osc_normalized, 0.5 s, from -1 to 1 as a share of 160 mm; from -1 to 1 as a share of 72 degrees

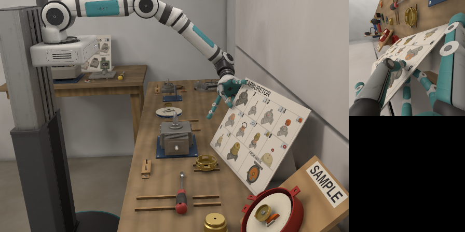R 743 -181 1003, 4 -87 -50, 84 30 -46, 20, tips 0 -16 147, 112 -36 130, 11 15 147, -11 16 147, -112 -36 130. Base. Camera 519 -1508 1446, 0 94 -34, 100 -1 -4

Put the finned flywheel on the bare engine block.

[0.000, 0.000, 0.000, 0.000, 0.000, 0.000, 1.00, 0.000, 0.055, 0.002, 0.000, 0.000, 0.000, -0.031, -0.043, 0.003, 0.024, -0.034, 0.002, 0.000, 0.000, 0.000, 0.000, 0.000, 0.000]
